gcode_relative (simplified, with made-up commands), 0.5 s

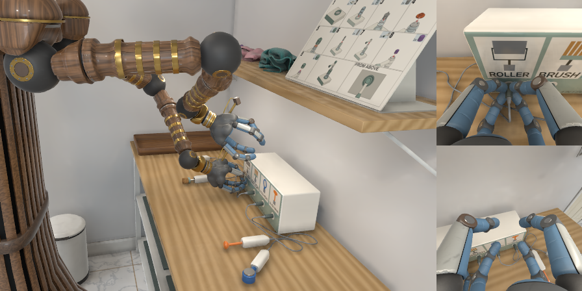R 739 -5 1117, 87 -21 -45, -48 -61 -63, 65, tips 0 -42 179, 43 0 179, 0 42 179, -42 0 179. L 776 238 852, 89 8 -45, 38 -68 63, 11, tips 0 14 173, 15 -4 174, 0 -16 176, -16 -1 175. Base. Camera 337 -1202 1559, 20 92 -34, 98 -20 5

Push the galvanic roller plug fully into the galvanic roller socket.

T1 G91 G1 X0.5 Y0.0 Z-0.3 A0.0 B0.0 C0.0 S65.1
T2 G91 G1 X-15.3 Y-1.4 Z8.9 A-0.1 B-0.4 C0.1 S13.6
T2 M100 (thumb) 0.0 19.4 12.4
T2 M100 (index) 32.7 -3.3 21.9
T2 M100 (middle) 0.4 -33.0 23.4
T2 M100 (ring) -33.1 -0.3 24.3
